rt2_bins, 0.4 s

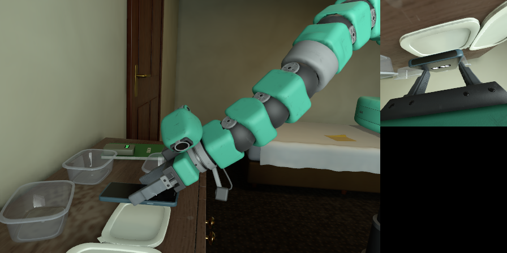R 796 385 71, 81 -1 -58, 0 100 -1, 70. Camera 686 873 310, 5 -97 -22, -100 -6 6

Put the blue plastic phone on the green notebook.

0 132 107 136 128 128 128 115
